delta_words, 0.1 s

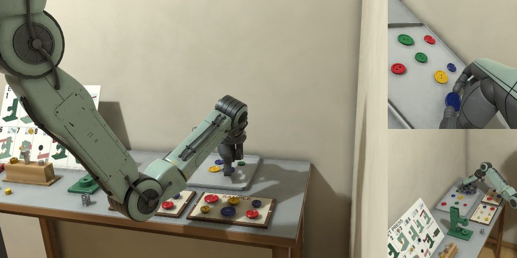R 67 544 1193, 0 100 1, 8 -1 100, 19, tips 23 29 129, 23 82 130, 8 52 81, -13 48 73. Base. Camera 568, -2 32 95, 100 7 0

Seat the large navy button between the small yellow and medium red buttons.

R left 29 up 11 near 19 ccw 3 close 15t500504498i500495499m500501497r500501497 B500500500
